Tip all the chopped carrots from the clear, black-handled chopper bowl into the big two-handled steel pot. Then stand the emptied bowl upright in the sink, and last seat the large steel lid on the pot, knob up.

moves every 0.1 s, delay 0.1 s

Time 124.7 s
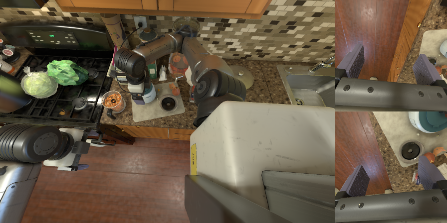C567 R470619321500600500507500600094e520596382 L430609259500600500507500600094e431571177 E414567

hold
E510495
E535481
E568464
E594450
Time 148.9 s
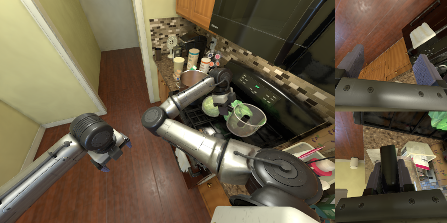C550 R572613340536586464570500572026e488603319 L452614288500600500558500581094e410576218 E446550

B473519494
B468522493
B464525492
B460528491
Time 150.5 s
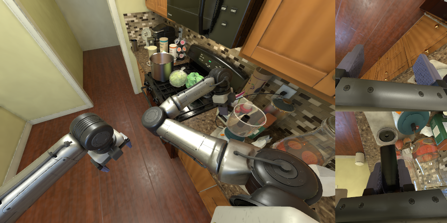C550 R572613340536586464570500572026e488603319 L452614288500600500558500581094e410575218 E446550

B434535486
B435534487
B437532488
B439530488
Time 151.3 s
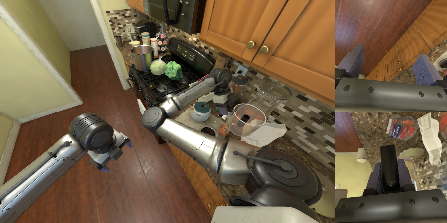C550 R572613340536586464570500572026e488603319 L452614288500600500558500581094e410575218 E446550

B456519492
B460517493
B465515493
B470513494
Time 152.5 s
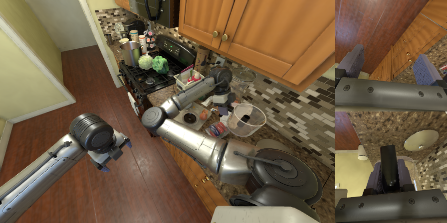C550 R572613340536586464570500572026e488603319 L452614288500600500558500581094e410576218 E446550

B478509495
B472511494
B467513493
B462515492
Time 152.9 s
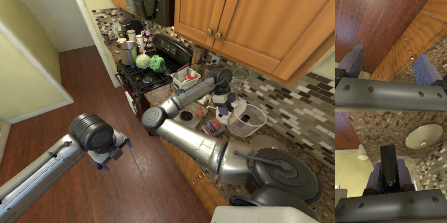C550 R572613340536586464570501572026e488603319 L452614288500600500558500581094e410576218 E446550

B457516491
B452517490
B448519488
B444520487
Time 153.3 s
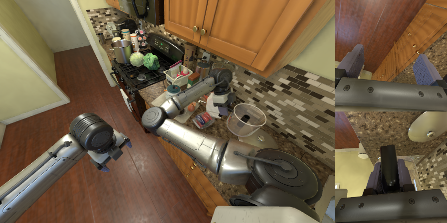C550 R572613340536586464570500572026e488603319 L452614288500600500558500581094e410576218 E446550

B440520487
B437521487
B434521486
B432521485
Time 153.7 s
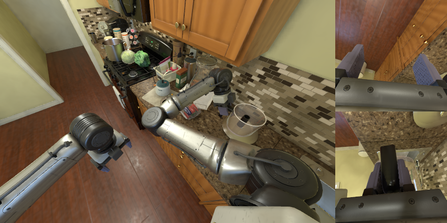C550 R572613340537586464570500572026e488603319 L452614288500600500558500581094e410576218 E446550

B430521485
B428521484
B427520484
B426519484
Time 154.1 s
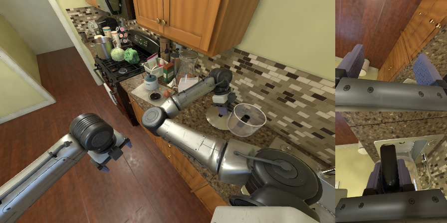C550 R572613340536586464570500572026e488603319 L452614288500600500558500581094e410576218 E446550

B427518485
B428517485
B429516485
B431515485
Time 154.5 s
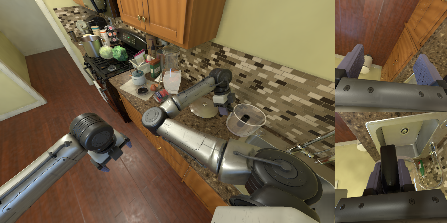C550 R572613340536586464570500572026e488603319 L452614288500600500558500581094e410575218 E446550

B433513486
B436512487
B439511488
B443510488
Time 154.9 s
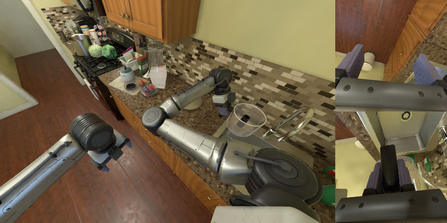C550 R572613340537586464570500572026e488603319 L452614288500600500558500581094e410575218 E446550

B447508489
B451507490
B456506491
B462506492
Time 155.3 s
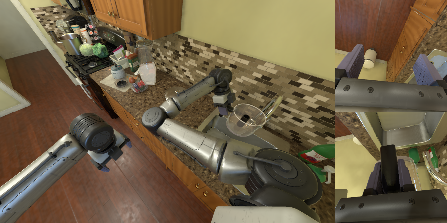C550 R572613340537586464570500572026e488603319 L452614288500600500558500581094e410575218 E446550

B468505493
B473503494
B479502495
B485502497
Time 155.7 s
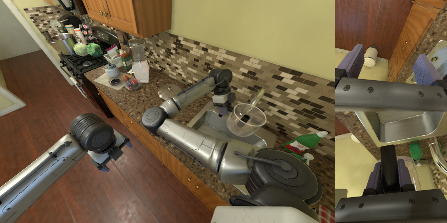C550 R572613340536586464570500572026e488603319 L452614288500600500558500581094e410575218 E446550

B492501499
hold
hold
hold
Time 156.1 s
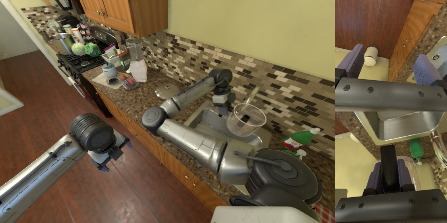C550 R572613340537586464570500572026e488603319 L452614288500600500558500581094e410575218 E446550

hold
hold
hold
R503510499500501500500
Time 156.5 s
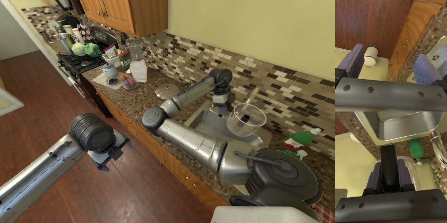C550 R572613340537586464570500572026e488603319 L452614288500600500558500581094e410576218 E446550

R507523497500503500500
R512537494499504499500
R514547493500505499500
R515552493500506500500
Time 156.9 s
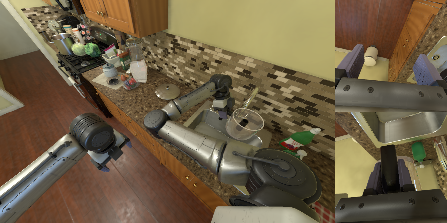C550 R574622339535586463572500570026e490608319 L452614288500600500558500581094e410576218 E446550

R515554494500506500500
R514554495500505500500
R512555494500504500500
R510555495500504499500
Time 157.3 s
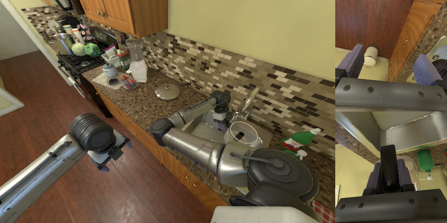C550 R581645336532586460577500563026e495621316 L452614288500600500558500581094e410576218 E446550

R509555496500504499500
R507556497500503500500
R506556497500502500500
R504556498
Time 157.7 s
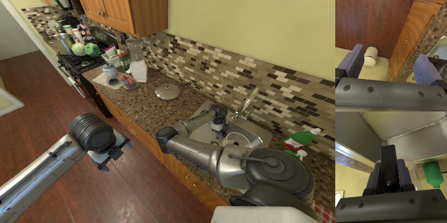C550 R585669334530586459581500559026e500632312 L452614288500600500558500581094e410576218 E446550

R503556499500501500500
R502556500
R502556500
R501556500
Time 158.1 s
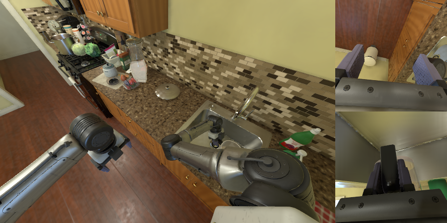C550 R586694333529586458582500558026e506641307 L452614288500600500558500581094e410576218 E446550

R501553500
R500544500
R500533500
R500522500
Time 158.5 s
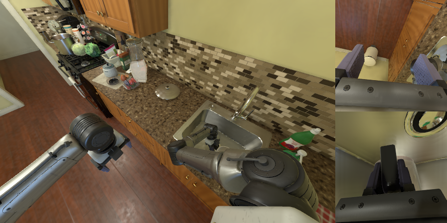C550 R586716333529586458582500558026e514648303 L452614288500600500558500581094e410576218 E446550

R500514501
R500506501
hold
hold
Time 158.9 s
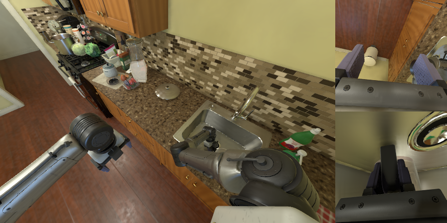C550 R587723333529586458582500558026e517650303 L452614288500600500558500581094e410576218 E446550

R500500500500500500536
hold
hold
hold
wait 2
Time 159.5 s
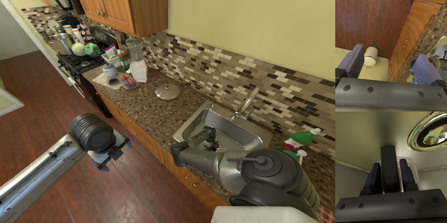C550 R586723333529586458582500558037e517650303 L452614288500600500558500581094e410576218 E446550

hold
hold
hold
hold
R498495502
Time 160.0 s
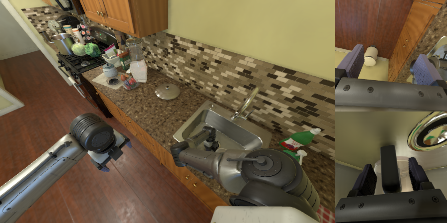C550 R587723333529586458582500558062e517650303 L452614288500600500558500581094e410576218 E446550

R495485507
R492472511e486487509
R492459512
R494450509
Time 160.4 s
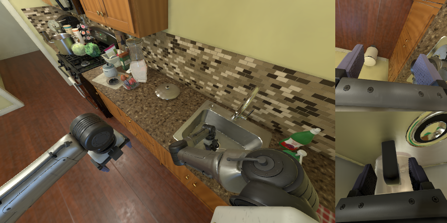C550 R585717336529586458582500558062e514648304 L452614288500600500558500581094e410575218 E446550

R497445504
R499444502500500500500
R499443503e484479511
R498445509502499502500e487476515
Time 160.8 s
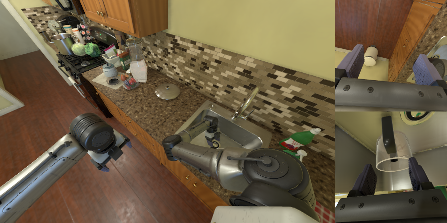C550 R583695338529586459582500558062e506640308 L452614288500600500558500581094e410575218 E446550

R496447517504498503500e490475519
R494453528506497505500
R491462539509497507500
R490468547511496508500
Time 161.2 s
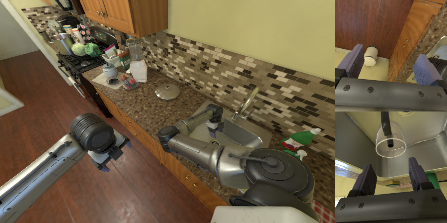C550 R581673345526590465580500560062e502630315 L452614288500600500558500581094e410576218 E446550

R489470550511495509500
R488470550511495509500
R488471550512495510500
R488471548511495510500
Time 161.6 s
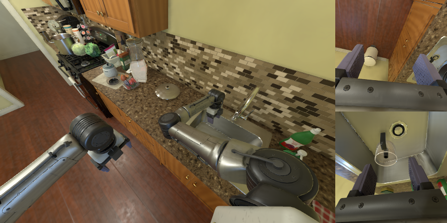C550 R577659365516597481576500565062e503618326 L452614288500600500558500581094e410575218 E446550

R489472546510496509500
R490476540509497508500
R493482530507497506500
R496490517505498504500
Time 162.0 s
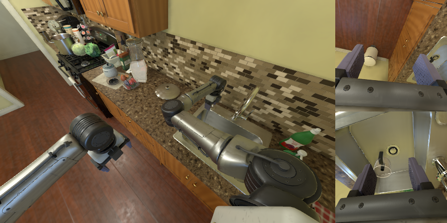C550 R572648385504600496572500569062e507606335 L452614288500600500558500581094e410575218 E446550

R498496507
R499499501
hold
hold
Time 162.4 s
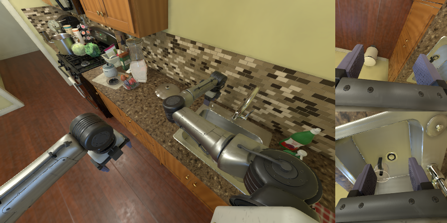C550 R571645389500600500571500571062e508603337 L452614288500600500558500581094e410575218 E446550

B503500500
B510499500
B520497500
B531496500
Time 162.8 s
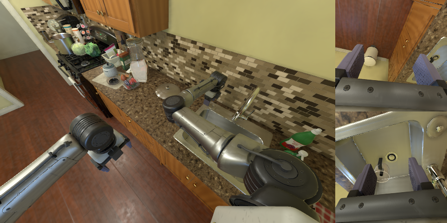C550 R571645389500600500571500571062e508603337 L452614288500600500558500581094e411575218 E446550

B541496501
B550495501
B557494501
B562493500
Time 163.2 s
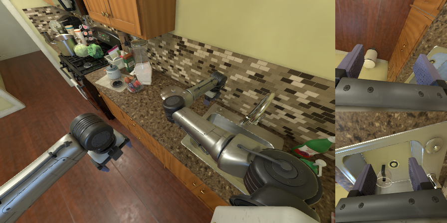C550 R571645389500600500571500571062e510603335 L452614288500600500558500581094e412575216 E446550

B566492501
B569492501
B569493501
B568493501
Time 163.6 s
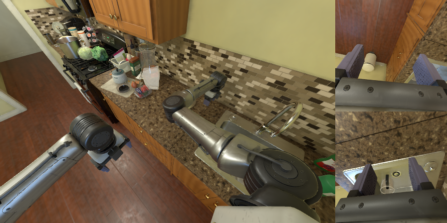C550 R571645389500600500571499571062e511603335 L452614288500600500558500581094e413575216 E446550

B565492501
B560493500
B553494500
B546495501
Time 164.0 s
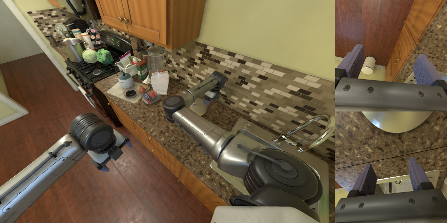C550 R571645389500600501571499570062e510603335 L452613288500600500558500581094e412576216 E446550

B537496501
B527497500
B517498500
hold
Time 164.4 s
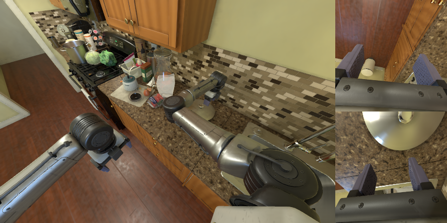C550 R571645389500600501571499570062e509603336 L452613288500600500558500581094e411576217 E446550

hold
hold
hold
hold
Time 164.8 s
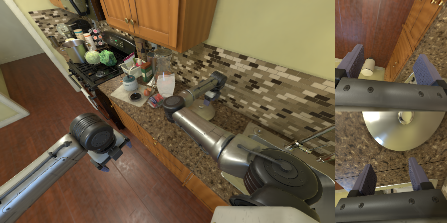C550 R571645389500600500571499570062e508603337 L452614288500600500558500581094e410575218 E446550

hold
hold
R499506506
R499513513
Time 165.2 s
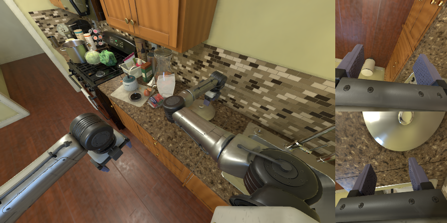C550 R571645389500600500571499570062e508603337 L452614288500600500558500581094e410575218 E446550

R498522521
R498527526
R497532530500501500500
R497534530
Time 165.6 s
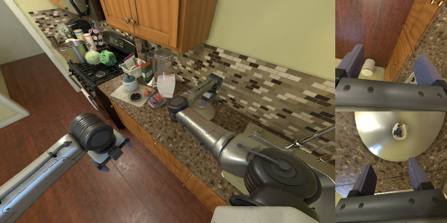C550 R570655399500600500571500570062e513606339 L452614288500600500558500581094e410575218 E446550

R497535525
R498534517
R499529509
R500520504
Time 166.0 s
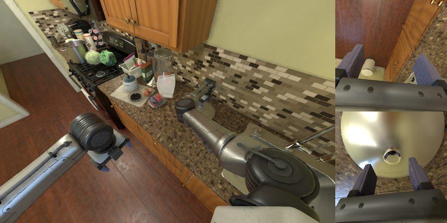C550 R569669408500600500572500570062e522611341 L452614288500600500558500581094e410575218 E446550

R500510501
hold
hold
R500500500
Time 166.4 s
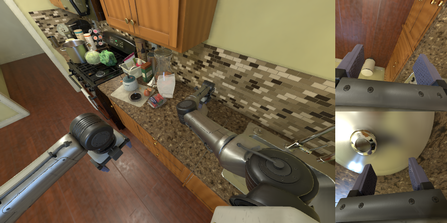C550 R569673408500600500572500570062e524614341 L452614288500600500558500581094e410575218 E446550

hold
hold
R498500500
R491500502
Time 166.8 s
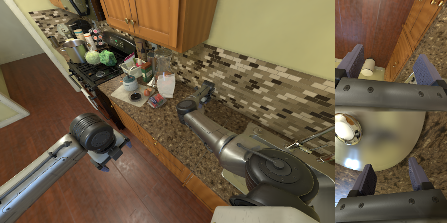C550 R569673408500600500572500570062e524614341 L452614288500600500558500581094e410575218 E446550

R481500504e491495498
R469499506e486493497
R461498507e484493495
R462499507
